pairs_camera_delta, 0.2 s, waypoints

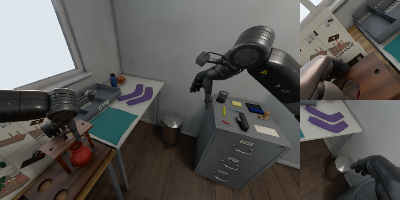R 198 -12 448, -1 83 55, -14 -55 82, 96, tips 15 -12 123, 21 106 124, 4 106 125, -13 107 122, -28 104 102. L -330 142 460, -1 83 56, 91 24 -34, 84, tips 15 2 124, 21 -97 126, 4 -97 125, -12 -97 121, -28 -94 107. Base. Camera 1350, 1 -83 -55

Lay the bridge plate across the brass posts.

R: position x=+0 y=+0 z=-1 | L: position x=+0 y=+3 z=+1 rotation rx=+0.0 ry=-1.0 rz=-0.3 grip=-15 thumb thumb_x=-1 thumb_y=-28 thumb_z=+0 index index_x=+0 index_y=+17 index_z=+1 middle middle_x=+0 middle_y=+8 middle_z=+0 ring ring_x=+0 ring_y=+4 ring_z=+0 little little_x=+0 little_y=+1 little_z=+0 | base forward=+0 left=+0 turn_left=+0.0
